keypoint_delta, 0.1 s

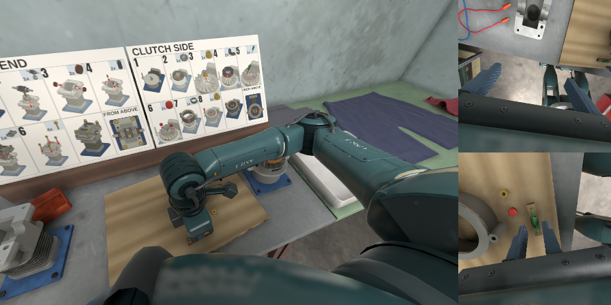R -77 441 183, 0 100 0, 48 0 -88, 26. L -407 180 46, 0 100 0, 93 0 37, 110. Base. Camera 1308, 0 70 71, 100 0 0

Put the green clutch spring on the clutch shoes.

R501503499497500500498501501 L500500500
